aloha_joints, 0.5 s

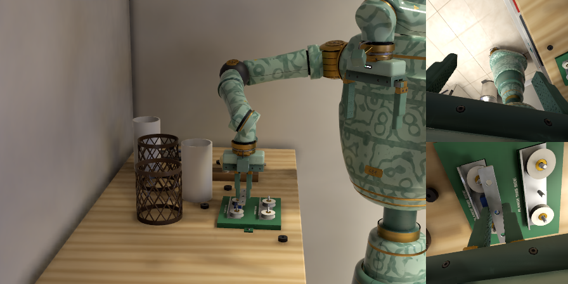R joints 84 43 -99 102 -128 91 -11, 451 -208 963, 0 0 -100, -70 71 0, 18. L joints 126 36 -107 75 157 -123 80, 517 253 1279, 0 0 -100, 0 -100 0, 110. Torso joints 412. Base. Camera 1572 1026 1593, -61 -74 -28, -77 63 0
[2.208, 0.628, -1.873, 1.313, 2.744, -2.151, 1.398, 1.00, 1.466, 0.754, -1.728, 1.773, -2.226, 1.590, -0.196, 0.16, 0.412, 0.000, 0.000, 0.000]

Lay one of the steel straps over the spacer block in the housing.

[2.208, 0.628, -1.873, 1.313, 2.744, -2.151, 1.398, 1.00, 1.462, 0.760, -1.730, 1.738, -2.222, 1.573, -0.230, 0.09, 0.412, 0.000, 0.000, 0.000]
